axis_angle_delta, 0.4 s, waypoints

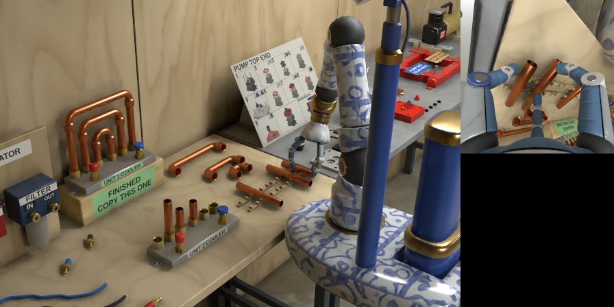R 331 -167 43, -1 35 -94, 0 94 35, 68, tips 0 -42 147, 37 21 147, -36 21 146. Base. Camera -665 1375 1053, 57 -67 -47, -76 -65 0

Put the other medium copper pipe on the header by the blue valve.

position: 0.0 0.0 -1.2; rotation: -0.43 -0.12 -0.89 0.7; gripper: 5.5; thumb: 0.0 0.8 0.0; index: -0.7 -0.4 0.0; middle: 0.6 -0.3 0.0
base: 0.0 0.0 0.0
